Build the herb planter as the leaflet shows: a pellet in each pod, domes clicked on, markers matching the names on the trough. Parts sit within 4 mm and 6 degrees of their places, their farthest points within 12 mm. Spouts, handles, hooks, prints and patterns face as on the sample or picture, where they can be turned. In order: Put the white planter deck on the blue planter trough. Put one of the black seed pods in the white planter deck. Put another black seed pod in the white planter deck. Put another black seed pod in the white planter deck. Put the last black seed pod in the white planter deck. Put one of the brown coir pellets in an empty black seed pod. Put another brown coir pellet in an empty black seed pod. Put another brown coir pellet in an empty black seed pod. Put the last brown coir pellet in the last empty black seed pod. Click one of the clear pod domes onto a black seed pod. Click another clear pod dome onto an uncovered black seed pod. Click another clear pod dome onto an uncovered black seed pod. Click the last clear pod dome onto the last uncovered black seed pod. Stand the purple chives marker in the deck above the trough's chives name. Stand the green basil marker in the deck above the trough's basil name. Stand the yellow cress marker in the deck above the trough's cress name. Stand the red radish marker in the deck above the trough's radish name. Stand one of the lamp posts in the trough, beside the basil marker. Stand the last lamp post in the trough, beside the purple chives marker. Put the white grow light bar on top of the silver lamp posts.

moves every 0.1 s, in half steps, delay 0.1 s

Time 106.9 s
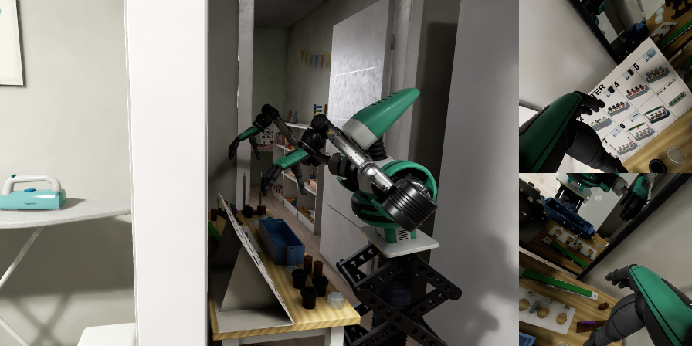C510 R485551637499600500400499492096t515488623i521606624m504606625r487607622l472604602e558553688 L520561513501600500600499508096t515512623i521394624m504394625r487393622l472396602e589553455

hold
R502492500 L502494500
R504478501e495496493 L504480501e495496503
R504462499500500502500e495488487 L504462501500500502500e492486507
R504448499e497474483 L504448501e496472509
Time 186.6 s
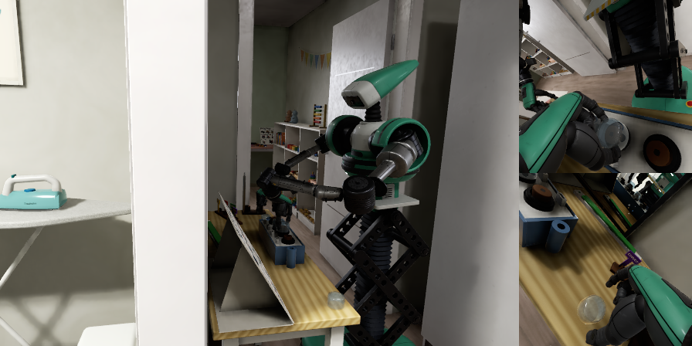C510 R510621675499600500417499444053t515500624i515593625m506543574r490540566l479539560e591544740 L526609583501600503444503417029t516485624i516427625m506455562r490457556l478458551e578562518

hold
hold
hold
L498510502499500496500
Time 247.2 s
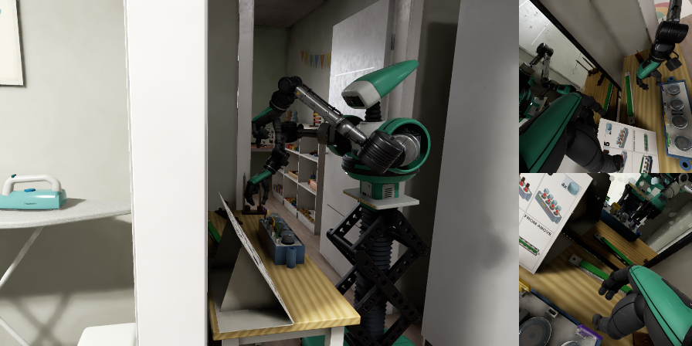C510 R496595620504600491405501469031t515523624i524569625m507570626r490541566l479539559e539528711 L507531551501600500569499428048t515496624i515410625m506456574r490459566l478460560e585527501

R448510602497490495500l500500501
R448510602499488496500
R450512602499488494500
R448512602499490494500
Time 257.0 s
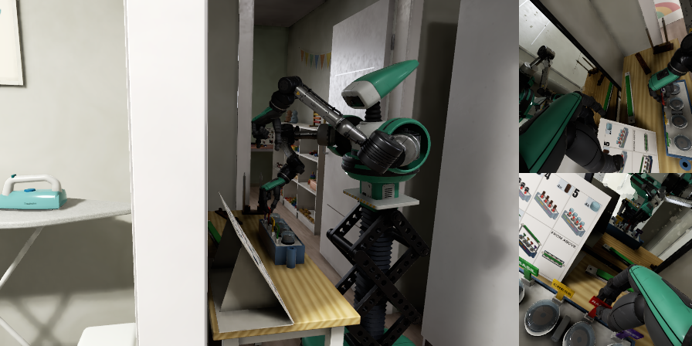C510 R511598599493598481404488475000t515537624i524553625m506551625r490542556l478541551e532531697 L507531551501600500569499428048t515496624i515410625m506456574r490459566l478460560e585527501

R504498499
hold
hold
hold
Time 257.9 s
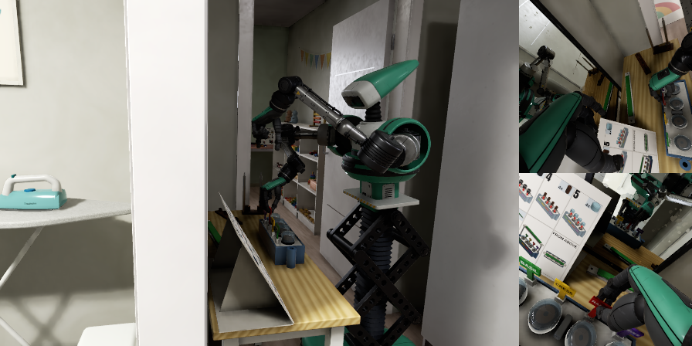C510 R511599599494598480404488474000t515537624i524553625m506551625r490542556l478541551e532532698 L507531552501600500569499428048t515496624i515410625m506456574r490459566l478460560e585527501

R498512502
hold
hold
hold
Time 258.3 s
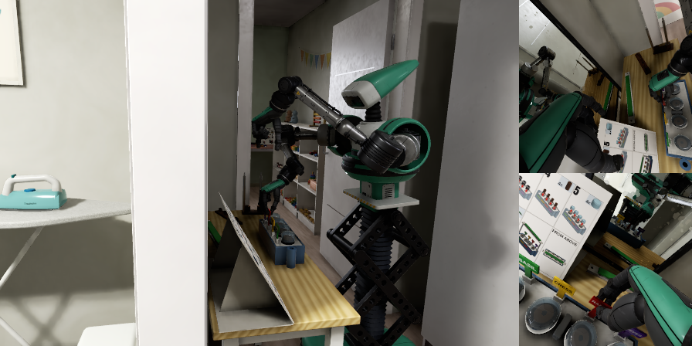C510 R511600599494598480404488474000t515537624i524553625m506551625r490542556l478541551e532533698 L507531551501600500569499428048t515496624i515410625m506456574r490459566l478460560e585527501

R500506502499502494500e500496500
R498514502497502487500e502498502
R498518500
R500516500
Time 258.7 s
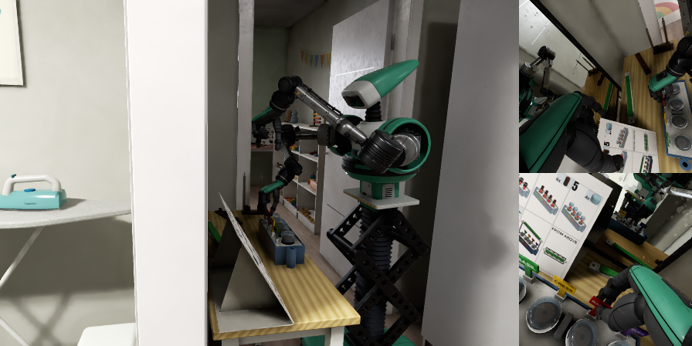C510 R510603599499598478403493475000t515537624i524553625m506551625r490542556l478541551e532533698 L507531551501600500569499428048t515496624i515410625m506456574r490459566l478460560e585527501

R502508500
R502502500
Rt500509498i499495498m499494497r500501499l500501500
hold
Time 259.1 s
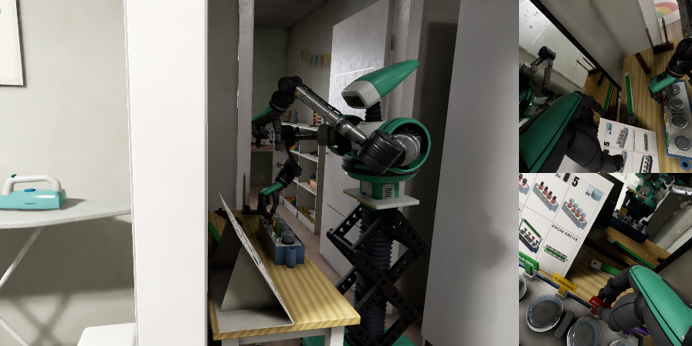C510 R511604599499598478403493475000t515537624i524553625m506551625r490542556l478541551e532534698 L507531551501600500569499428048t515496624i515410625m506456574r490459566l478460560e585527501

Rt500507498i499496499m500495498
Rt500502499i500499500m500499499r500499500l500499500
R500498500t500500499i500501500m500501500
R500496500t500499500i500502500m500502500
R500494500t500498500i500503500m500502500
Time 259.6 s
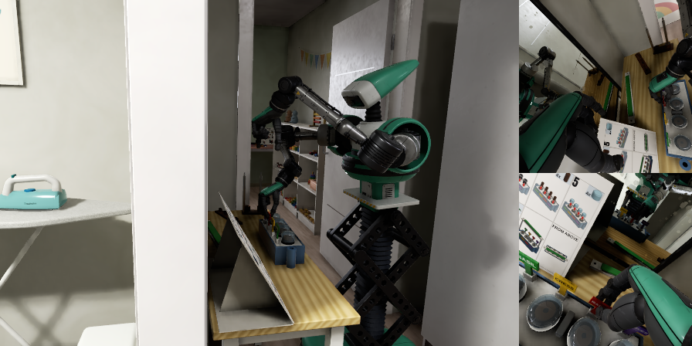C510 R511603599499598478403493475002t515536624i524553626m506552625r490542556l478541551e532533698 L507531551501600500569499428048t515496624i515410625m506456574r490459566l478460560e585527501

R500490500t500498500i500503500m500502500
R502482502t500494500i500507500m500507500r500500502l501500501
R501464504t500489500i500512500m500514500r500500504
R499446512500502500500t500484500i500517500m500518500r500499503l501499505
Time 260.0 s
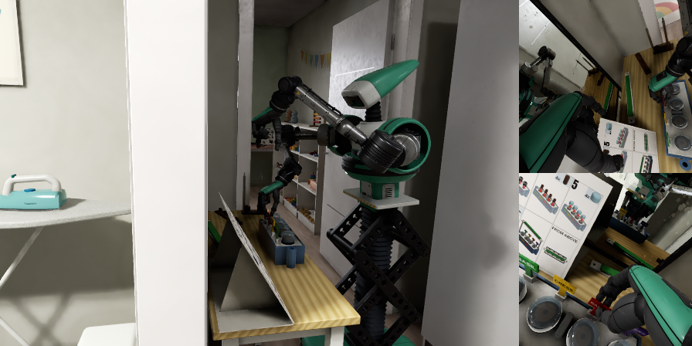C510 R511601599499598478403494475010t515532624i524558625m506557625r490542557l478541551e533532699 L507531551501600500569499428048t515496624i515410625m506456574r490459566l478460560e585527501

R497440544t500489500i500513500m500514500r500499506l500499504e525466548
R496444579500502500500t500495500l501498504e547468579
R494448599498504500500l501499504e567476600
R494456605498504500500r500500502l501499504e581488601
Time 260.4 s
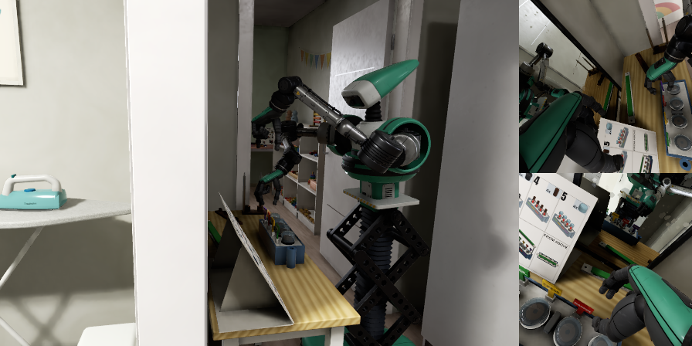C510 R510588613498597478403493477038t515520624i524573625m506573625r490540563l479539557e541526714 L507531551501600500569499428048t515496624i515410625m506456574r490459566l478460560e585527501

R494460607498504500500r500500502l500500502
R494462607500504500500r500500502l500500501
R494462607500504500500
R494466607500504500500
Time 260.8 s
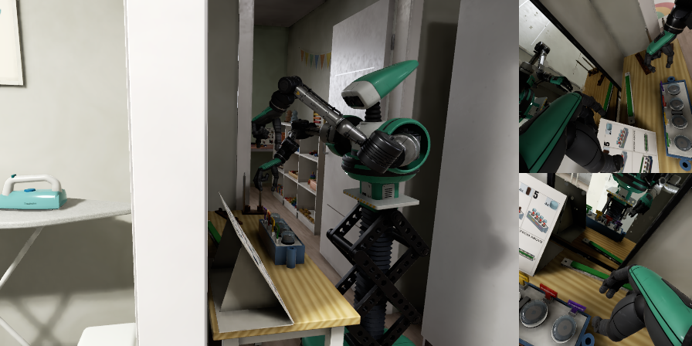C510 R509581633497597477402492479038t515520624i524573625m506573625r490540565l479539559e563527732 L507531552501600500569499428048t515496624i515410625m506456574r490459566l478460560e585527501

R494470609498504500500
R493472611498504500500
R491474611
R491476611500504502500e603526515
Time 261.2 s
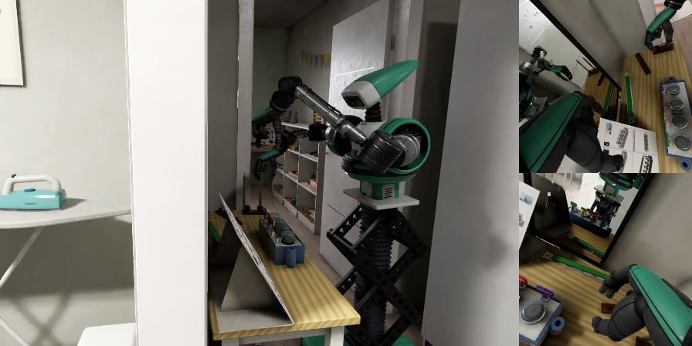C510 R507574656497597476402492482038t515520624i524573625m506573625r490540566l479539559e587531741 L507531552501600500569499428048t515496624i515410625m506456574r490459566l478460560e585527501

R493480613e594530508
R493484613500504500500
R493490613500504500500
R491492612500504500500
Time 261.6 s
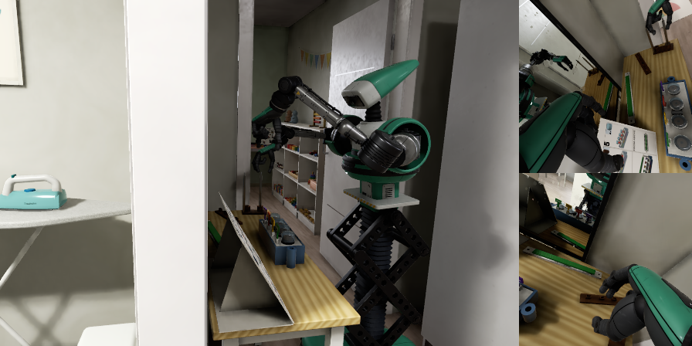C510 R506570682495597475401491485038t515520624i524573625m506573625r490540566l479539559e604536742 L507531552501600500569499428048t515496624i515410625m506456574r490459566l478460560e585527501

R493500613500504500500e546516493
R493510613500504500500e538516494
R493522611e528516494
R492538605500504500500e522514494
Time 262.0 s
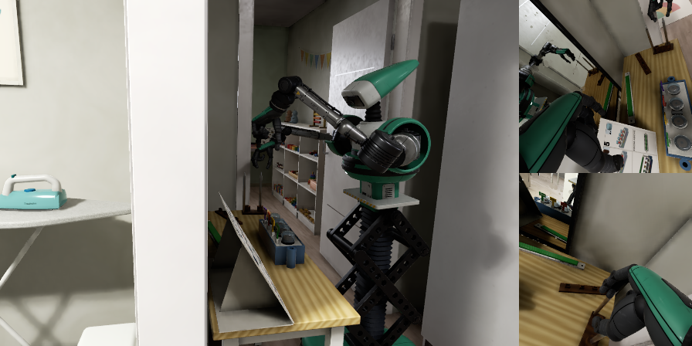C510 R504571702494597474401491488038t515520624i524573625m506573625r490540566l479539559e612539740 L507531551501600500569499428048t515496624i515410625m506456574r490459566l478460560e585527501

R494562589
R496582569500504502500
R498600538500504502500
R500604510500504500500e498508500
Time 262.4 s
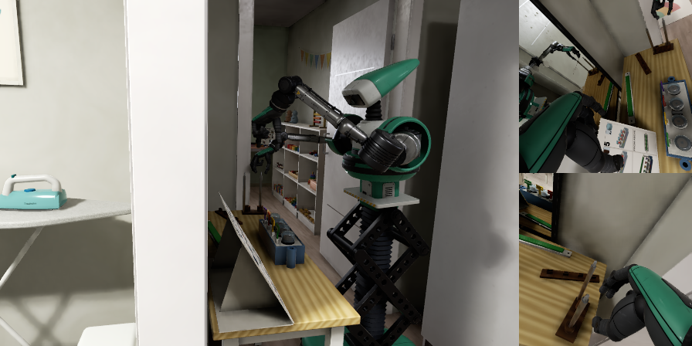C510 R503585719493596474401490490038t515520624i524573625m506573625r490540566l479539559e614541740 L507531552501600500569499428048t515496624i515410625m506456574r490459566l478460560e585526501

R500592490500504500500e492510500
R501570484
R501538488
hold
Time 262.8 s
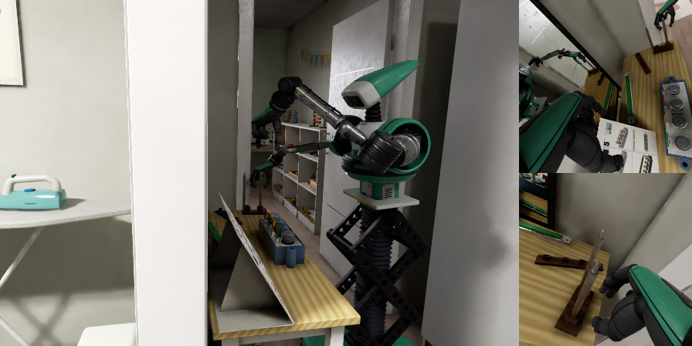C510 R503603718493596473401490492038t515520624i524573625m506573625r490540566l479539559e612542740 L507531552501600500569499428048t515496624i515410625m506456574r490459566l478460560e585527501

hold
hold
R502508480493502494500t500502500i500497500m500497500
R502518462488502491500t500505500i500495500m500495500
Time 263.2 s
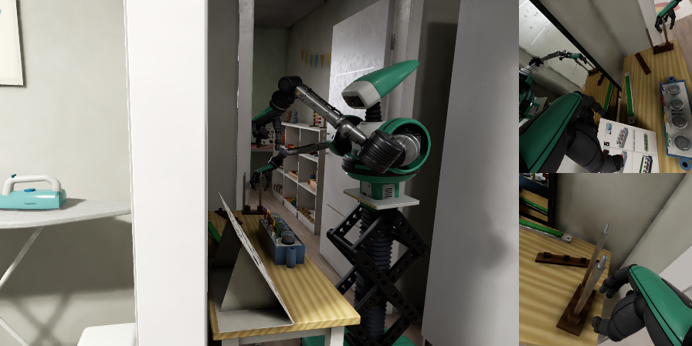C510 R503604717493596473401490493038t515520624i524573625m506573625r490540566l479539559e612542740 L507531552501600500569499428048t515496624i515410625m506456574r490459566l478460560e585527501

R502518460489500494500i500495500
R503512468t500504500i500495500m500495500
R502504482t500504500i500495500m500495500
Ri500495500m500495500
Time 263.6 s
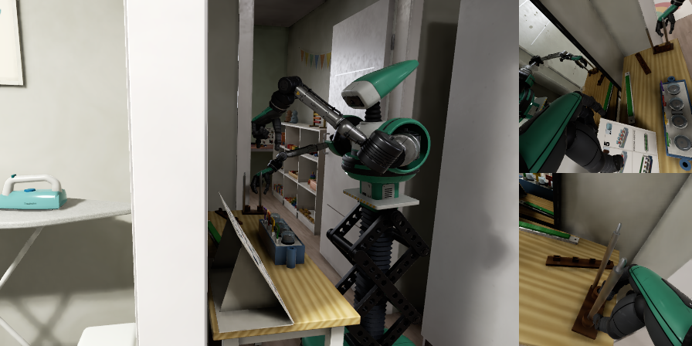C510 R504607709496594467400494493026t515525624i524567626m506566625r490540566l479539559e610541741 L507531552501600500569499428048t515496624i515410625m506456574r490459566l478460560e585527501

Rt500504500i500494500m500495500
Rt500504500i500494500m500495500
Rt500504500i500494500m500495500
Rt500504500i500494500m500495500
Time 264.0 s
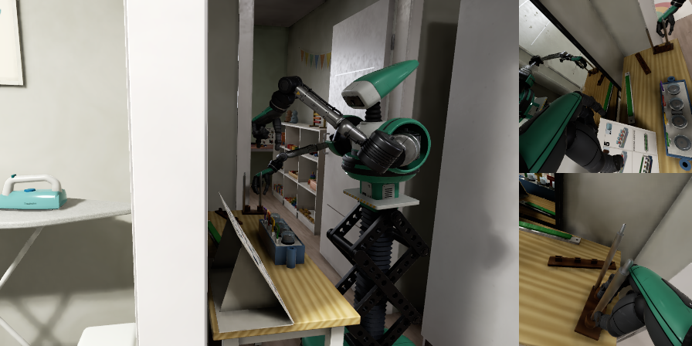C510 R504607709496594467400494493016t515529624i524560626m506561625r490540566l479539559e610541741 L507531552501600500569499428048t515496624i515410625m506456574r490459566l478460560e585527501

R500500500t500504500i500494500m500495500
Rt500504500i500494500m500495500
Rt500504500i500494500m500495500
Rt500501499i499498499m500499499
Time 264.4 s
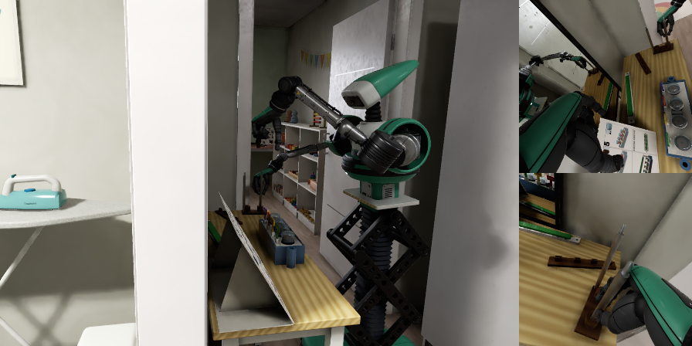C510 R504607709496594467400494493007t515533625i525554626m506555626r490540566l479539559e609541741 L507531551501600500569499428048t515496624i515410625m506456574r490459566l478460560e585527501

Rt501506498i499497498m500498498r500500499
Rt501511496i498495497m500496497r500500497l501501498
Rt502516495i499497497
Rt502512497i500499499m500499500r500500497l501500497
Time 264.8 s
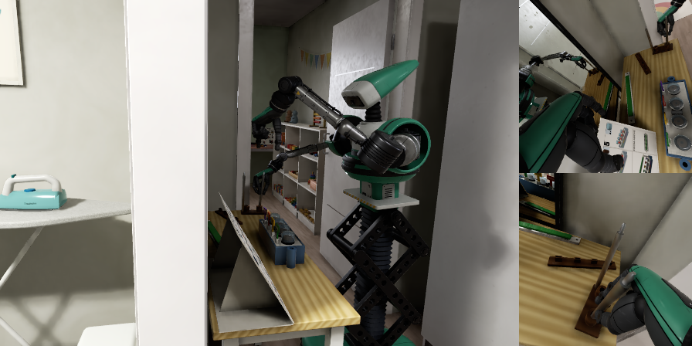C510 R504607709496594467400494493006t514532624i523551626m507554624r490540564l479539558e609541741 L507531552501600500569499428048t515496624i515410625m506456574r490459566l478460560e585527501

Rt502510497r500500497l500500498
Rt501508498i499497498m499496498l500500498
Ri498495498r500500497l500500498
hold
